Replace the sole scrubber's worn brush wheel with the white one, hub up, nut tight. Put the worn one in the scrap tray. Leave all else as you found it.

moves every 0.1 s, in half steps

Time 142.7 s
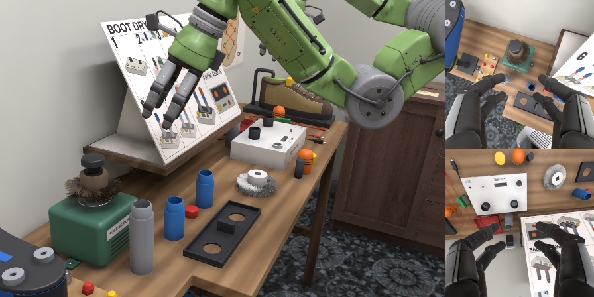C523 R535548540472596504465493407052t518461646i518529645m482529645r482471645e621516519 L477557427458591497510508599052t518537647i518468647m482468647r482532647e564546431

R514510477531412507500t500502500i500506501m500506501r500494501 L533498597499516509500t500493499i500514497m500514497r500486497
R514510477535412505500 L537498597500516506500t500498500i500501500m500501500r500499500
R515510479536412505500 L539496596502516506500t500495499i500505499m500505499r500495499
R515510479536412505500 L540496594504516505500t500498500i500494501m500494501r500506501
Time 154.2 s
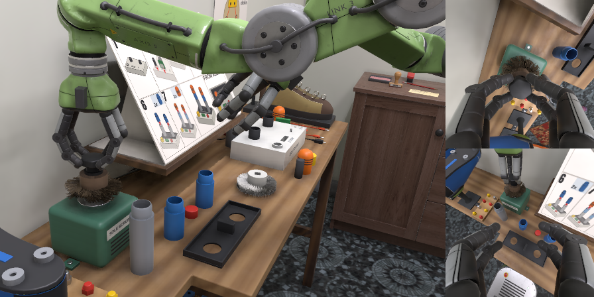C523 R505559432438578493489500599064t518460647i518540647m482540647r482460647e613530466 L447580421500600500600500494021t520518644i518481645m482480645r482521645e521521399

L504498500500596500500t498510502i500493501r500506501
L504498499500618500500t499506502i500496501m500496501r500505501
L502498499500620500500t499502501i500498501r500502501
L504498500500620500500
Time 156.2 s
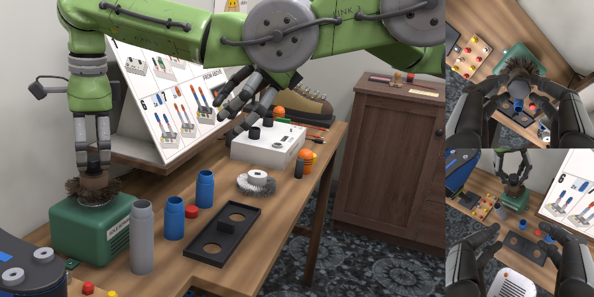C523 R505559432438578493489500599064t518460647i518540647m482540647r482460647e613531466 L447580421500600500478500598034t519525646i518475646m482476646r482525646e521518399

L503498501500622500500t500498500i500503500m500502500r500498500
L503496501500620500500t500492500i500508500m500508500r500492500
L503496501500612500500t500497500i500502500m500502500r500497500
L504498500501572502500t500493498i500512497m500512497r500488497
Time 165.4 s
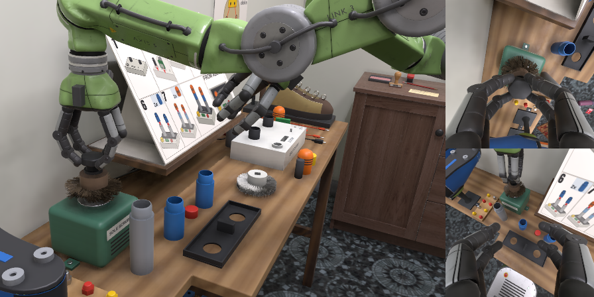C523 R505559433438578493489500599064t518460647i518540647m482540647r482460647e612531466 L447579421500600500600500495015t520514645i518483645m482480645r482520647e521522399

L502498499501482502500t499507500i500494500m500494500r500504499
L502498499501546502500t499510501i500491501m500492501r500506500
L504498499500594500500t499512501m500494501r500506500
L504498500500616500500t499508501i500496501m500498501r500503500
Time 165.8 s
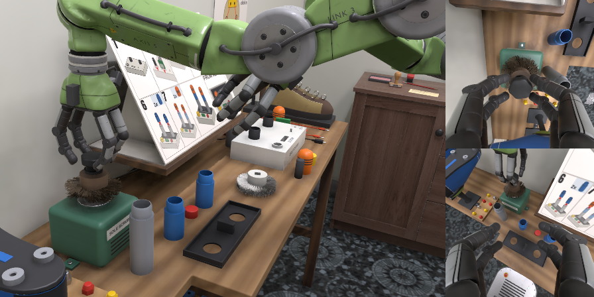C523 R505559432438578493489500599064t518460647i518540647m482540647r482460647e612531466 L447579421500600500589500455034t519525646i518475646m482473646r482525646e521522399

L504498500500620500500t499502501m500501501r500501500
L503498501500622500500
L503498501500622500500t500498500r500499500
L502498499500620500500m500501500
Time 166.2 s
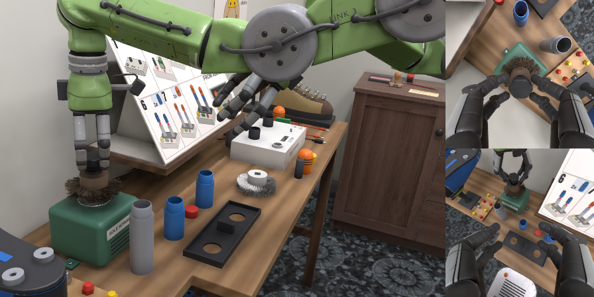C523 R505559432438578493489500599064t518460647i518540647m482540647r482460647e612531466 L447579422500600501521501402034t518525647i518475647m482474647r482525646e521522399

L504498499500620500500
L504498499500622500500
L504498500498622501500
L503498501498620501500
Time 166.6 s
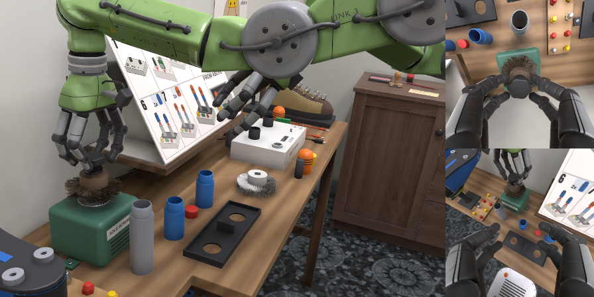C523 R505559432438578493489500599064t518460647i518540647m482540647r482460647e612531466 L447579421500600500436500423034t518525646i518475647m482475647r482525646e521520399

L503496501500620500500
L503496501500620500500
L504498500500620500500
L504498500500620500500
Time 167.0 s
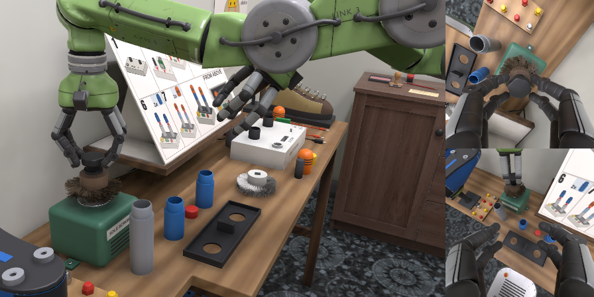C523 R505559432438578493489500599064t518460647i518540647m482540647r482460647e612531466 L447579421501600500400501501034t518525646i518475647m482475647r482525646e521519399

L504498499500622500500
L502498499501620502500
L502498499500622500500
L504498500500620500500
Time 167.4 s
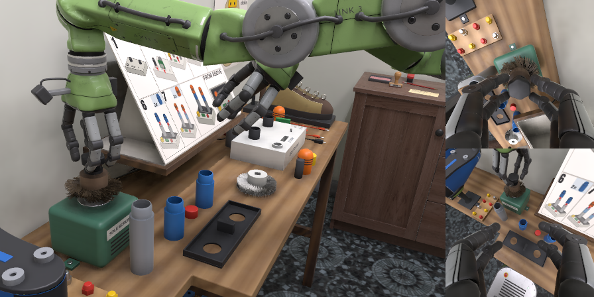C523 R505559432438578493489500599064t518460647i518540647m482540647r482460647e612531466 L447579421501600500439501579034t518525646i518475647m482475647r482525646e521517399

L504498500500620500500
L504498500500620500500
L503496501501620502500t500498500i500503500m500503500r500498500
L503498501501622502500t500492500i500509500m500509500r500492500
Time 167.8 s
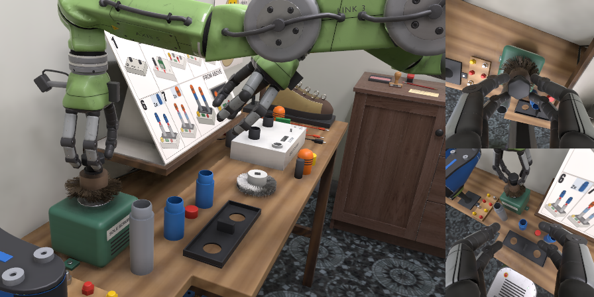C523 R505559432438578493489500599064t518460647i518540647m482540647r482460647e612531466 L447579422500600500523500597032t518524646i518476647m482476647r482524646e521515399

L502498499500612500500t500496500i500502500m500503500r500498500
L502498499500570500500t500492498i500512496m500512496r500488497
L502496499500526500500t500484493i500525489m500525489r500476490
Lt500475487i500537480m500537479r500463480
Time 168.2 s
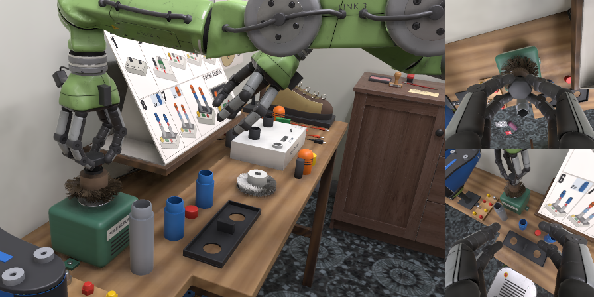C523 R505559432438578493489500599064t518460647i518540647m482540647r482460647e612531466 L447579421500600500562500579014t519515645i518485645m482483645r482518646e521513399

Lt500483492i500526487m500529486r500471486
Lt499486494i500522489m500525488r500474487
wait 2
Lt499487494
L505496502
L505494502
Lt499485493i500523488m500527486r500472486
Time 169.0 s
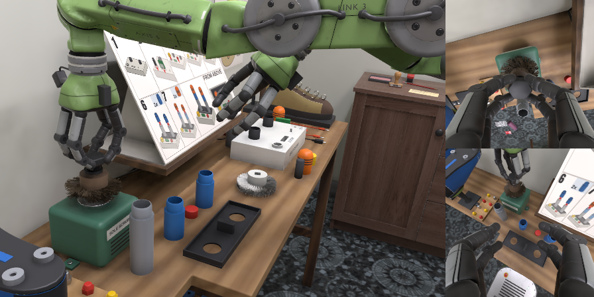C523 R504559432438578493489500599064t518460647i518540647m482540647r482460647e612531466 L447579421500600500561500579012t519515644i518486644m482484645r482517645e521513399

Lt499483492i500527486m500530484r500468483
Lt499480490i500530483m500534481r500465480
Lt499479489i500532481m500535479r500463478
L505494502500474500500
L505494502500426500500
L505494502500392500500
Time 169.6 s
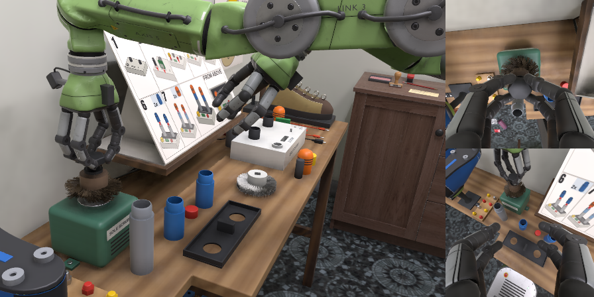C523 R505559432438578493489500599064t518460647i518540647m482540647r482460647e612531466 L447579421500600500541500591011t519514644i518486644m482484645r482516645e521514399

L505494502500378500500
L503494503501378502500
L503494503500378500500
L503494503500378500500
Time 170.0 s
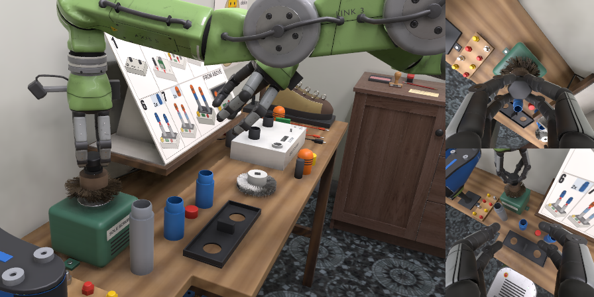C523 R505559432438578493489500599064t518460647i518540647m482540647r482460647e612531466 L447579421500600500455500589011t519514644i518486644m482484645r482516645e521517399

L503494503500378500500
L503494503500378500500
L503494503500378500500
L503494503498378501500
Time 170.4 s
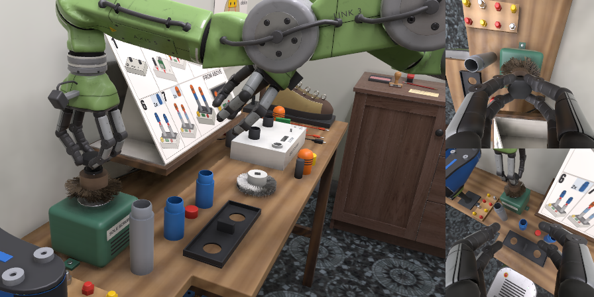C523 R505559432438578493489500599064t518460647i518540647m482540647r482460647e612531466 L447579421501600500402501521011t519514644i518486644m482484645r482516645e521519398

L503494503498376501500
L501494504500376500500
L501494504500378500500
L501494504500378500500
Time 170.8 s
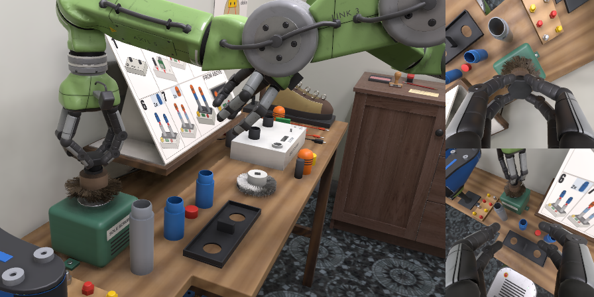C523 R505559432438578493489500599064t518460647i518540647m482540647r482460647e612531466 L447579421501600500423500436011t519514644i518486644m482484645r482516645e521520399

L501494502501380502500
L501494502501378502500
L501494502500378500500
L501494502500378500500
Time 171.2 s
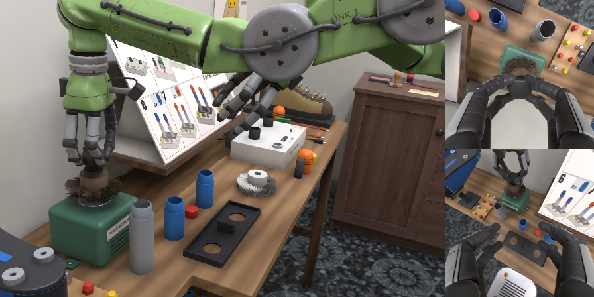C523 R505559432438578493489500599064t518460647i518540647m482540647r482460647e612531466 L447579421500600500490500400011t519514644i518486644m482484645r482516645e521521399

L503494501500378500500
L503494501500378500500t499490495i501517492m501519491r501480491
L503494501500378500500t500501500i500501500m500501500r500499500
L503494501500380500500i500499500m500499500r500501500
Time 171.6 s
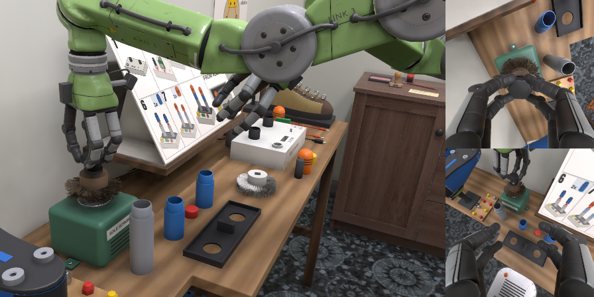C523 R505559432438578493489500599064t518460647i518540647m482540647r482460647e612531466 L447579421500600500579500439013t519515644i518486645m482484645r482518645e521522399

L503494501500378500500t500501500i500499500m500499500r500501500
L504496500501406502500t500501500i500498500m500499500
L504496500501452502500t500502500i500498500m500499500r500501500
L504498500500514500500t500503500i500496500m500498500r500502500
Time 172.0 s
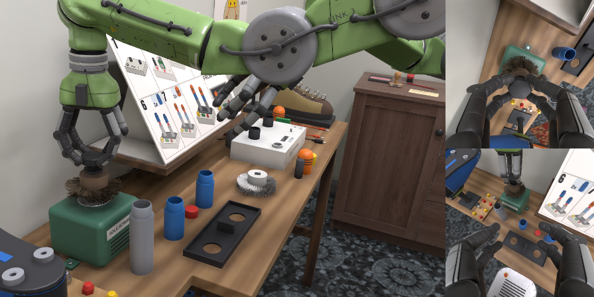C523 R505559432438578493489500599064t518460647i518540647m482540647r482460647e612531466 L447579422500600500600500500018t519517645i518483645m482480646r482520646e521522399

L502498499500574500500m500498499
L502498499500610500500t500501500r500502499
L504500499500620500500
L504500500500620500500i500501500
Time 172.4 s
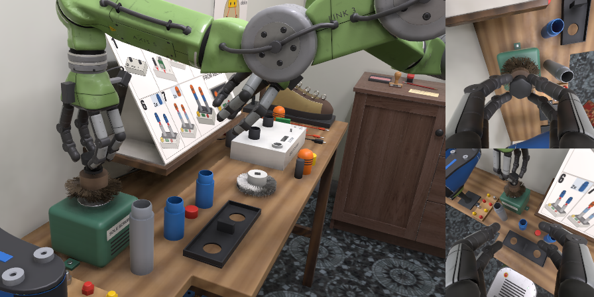C523 R505559432438578493489500599064t518460647i518540647m482540647r482460647e612531466 L447579421500600501577500436023t519519645i518480645m482478645r482522645e521522399

L504498500500620500500t500502501i500498501m500499501r500501501
L503496501498620501500t499503501i500497501m500498501
L502498499498620501500r500501501
L504498500500622500500
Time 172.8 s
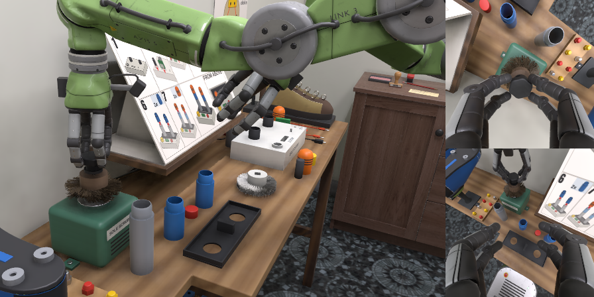C523 R505559432438578493489500599064t518460647i518540647m482540647r482460647e612531466 L447579422500600500510500400026t519521645i518479646m482477646r482523646e521521399

L504498500500622500500t500502500i500498500m500499500r500501500
L502498499500620500500t500502501
L502498499500620500500t500502501i500498501m500499501
L504496500500620500500t500502501
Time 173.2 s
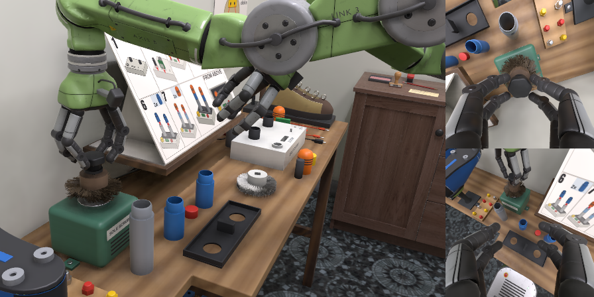C523 R505559432438578493489500599064t518460647i518540647m482540647r482460647e612531466 L447579421500600500421500438031t519524646i518476646m482476646r482524646e521519399

L504498500500622500500r500501500
L503498501500620500500
L502498499501620502500
L504496500501622502500
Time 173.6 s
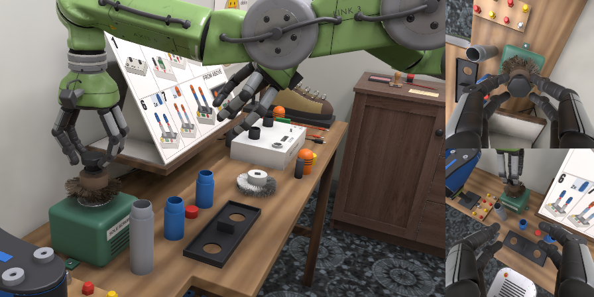C523 R505559432438578493489500599064t518460647i518540647m482540647r482460647e612531466 L447579422500600500403500523033t519525647i518475647m482475647r482525646e521518399

L504498500500622500500
L503498501500620500500
L502498499500620500500
L504498499500620500500
